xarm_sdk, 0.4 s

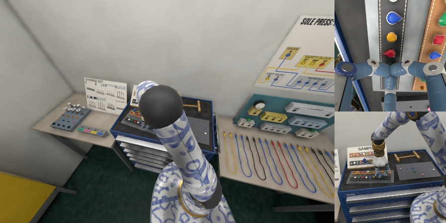R 456 174 996, 0 0 -100, 52 -85 0, 0, tips 0 -8 133, 7 4 134, -7 4 134. Base. Camera 18 138 1604, 66 -11 -74, -17 -99 0
arm.set_servo_cartesian([456.2, 174.1, 996.2, -179.8, -0.1, 31.3])
arm.set_gripper_position(0)
arm.move_thumb(0.0, -7.7, 133.1)
arm.move_index(7.0, 4.0, 133.6)
arm.move_middle(-6.7, 4.2, 133.6)
base.move(0.0, 0.0, 0.0)

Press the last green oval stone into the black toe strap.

arm.set_servo_cartesian([456.7, 172.9, 982.9, -179.8, -0.1, 31.3])
arm.move_thumb(0.0, -4.2, 130.7)
arm.move_index(2.0, 1.5, 129.9)
arm.move_middle(-1.2, 0.5, 129.7)
base.move(0.1, -0.2, 0.0)
